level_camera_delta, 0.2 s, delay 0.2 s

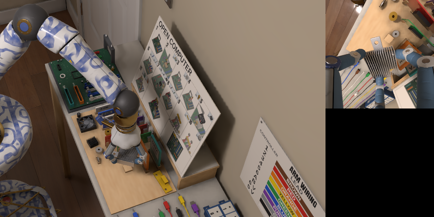R -25 1373 895, 1 100 0, 86 -1 51, 61, tips 0 -38 146, 33 19 146, -34 20 146. Base. Camera 1516, 5 78 62, 100 -6 0

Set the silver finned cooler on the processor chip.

R474505605500481501485t500515496i483490495m518487494 B500500500
